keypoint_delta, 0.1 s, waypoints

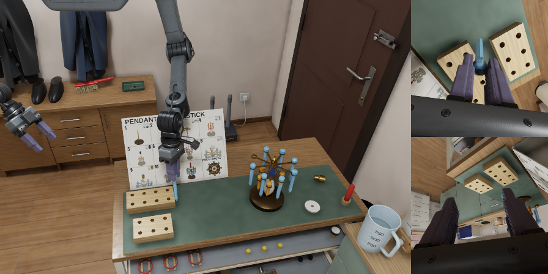R -545 717 853, 58 79 -20, 32 0 95, 60. L -101 830 812, 4 97 -24, -43 -20 -88, 19. Base. Camera 1016, 1 63 78, 100 -2 0

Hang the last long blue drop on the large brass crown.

R500501500501499500500500500 L621466511504501507487499494 B500500500
